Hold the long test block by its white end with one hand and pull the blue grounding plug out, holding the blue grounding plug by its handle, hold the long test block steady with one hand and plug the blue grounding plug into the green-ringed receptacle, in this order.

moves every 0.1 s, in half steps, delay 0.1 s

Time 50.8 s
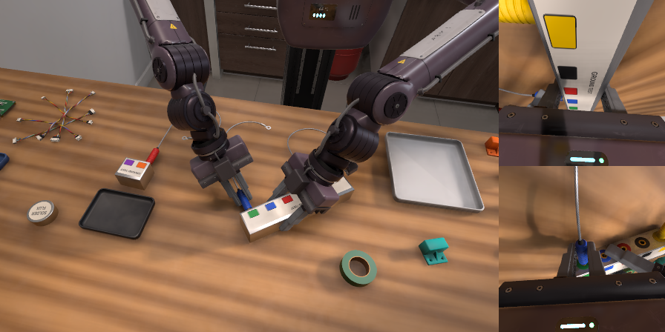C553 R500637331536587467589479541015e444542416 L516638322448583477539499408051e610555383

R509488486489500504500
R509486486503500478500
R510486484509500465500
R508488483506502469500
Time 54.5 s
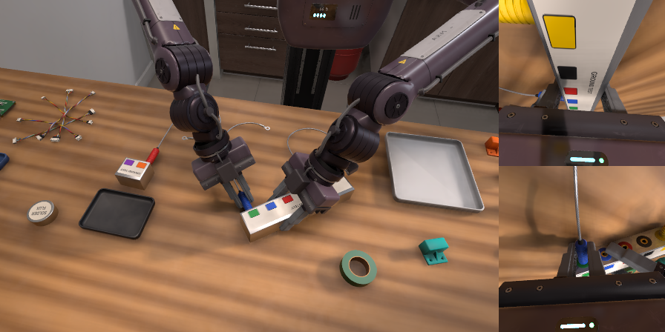C553 R500637330546584471585468541015e442546416 L516638322448583477539499408051e610555383

R507488485484502519500
R509488486479502530500
R509488486480502527500
R509488486491500504500
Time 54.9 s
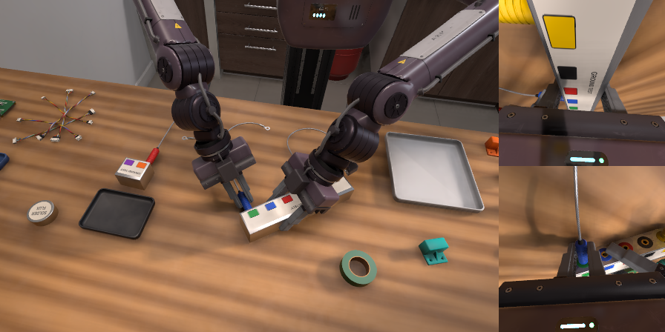C553 R500637330534588465589482542015e445541415 L516638322448583478539500408051e610555383

R509488486503500478500
R509488486507502465500
R507488485506502469500
R507488485497502493500
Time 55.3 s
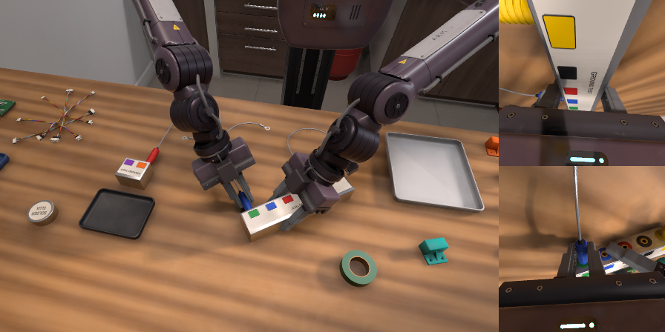C553 R501637330546584471585467540015e442546416 L516638322448583477539499408051e610555383

R507488485487502516500 L484496527
R506490489486502518500 L489496522503512505500
R505492495494500509500 L493498513501508504500
R502496498 L498498508499504504500e496502499
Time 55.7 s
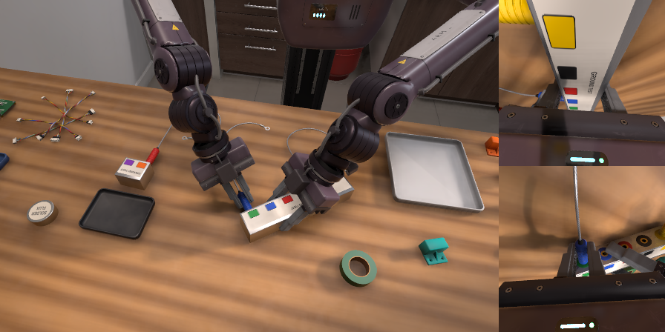C553 R500637330540586468588475541015e444543415 L516638322448583478539500408051e610555383

R502498502500500500500 L502498500500502502500
R501500506 L504498499500502502500
R498502508 L505498495498500502500
hold
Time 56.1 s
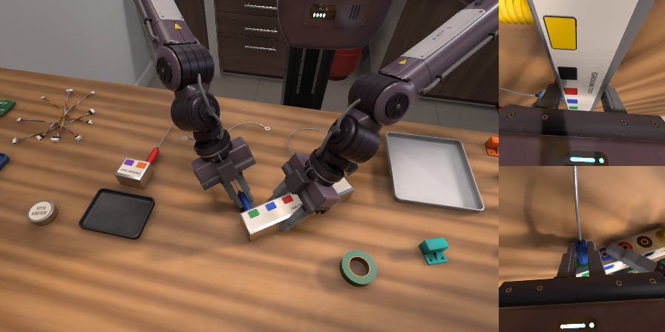C553 R500637330540586468588475541015e444543415 L516638322447582477540500408051e610554383

hold
R501498504 L504498499500502500500
R502498502 L502498500500504500525
L502498502
